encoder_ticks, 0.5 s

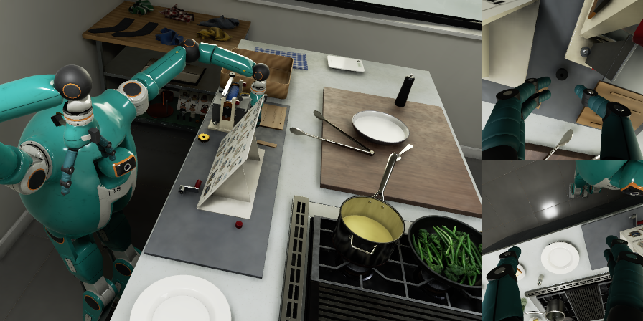R joints 4 143 42 93 -31 107 127, 277 -265 405, 0 0 -100, 0 100 0, 126, tips 0 -75 146, 12 74 147, -12 74 147. L joints 85 106 -87 82 -72 83 115, 364 612 95, -1 1 -100, -52 85 1, 36, tips 0 27 145, 12 -26 147, -12 -26 147. Torso joints 485. Base. Camera 870 -828 1078, -27 73 -62, 90 42 10
2089,3676,2521,3109,1694,3270,3497,126,0,-75,146,12,74,147,-12,74,147,3012,3249,1055,2978,1225,2988,3351,36,0,27,145,12,-26,147,-12,-26,147,485,0,0,2048

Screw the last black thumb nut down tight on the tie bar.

2089,3676,2521,3108,1694,3270,3497,126,0,-75,146,12,74,147,-12,74,147,2981,3241,1037,2987,1231,2937,3366,36,0,27,145,12,-26,147,-12,-26,146,485,0,0,2048
